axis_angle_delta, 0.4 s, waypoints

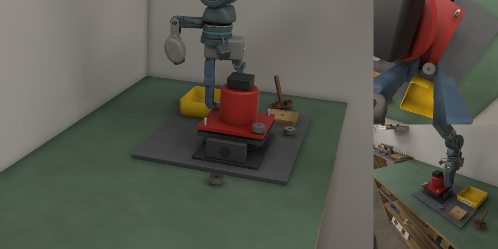R 664 72 86, 0 0 -100, 89 45 0, 37. Camera 40 1086 488, 53 -77 -36, -82 -58 4

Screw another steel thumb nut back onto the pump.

position: -0.9 -0.7 12.3; rotation: 0.00 -0.03 1.00 10.4
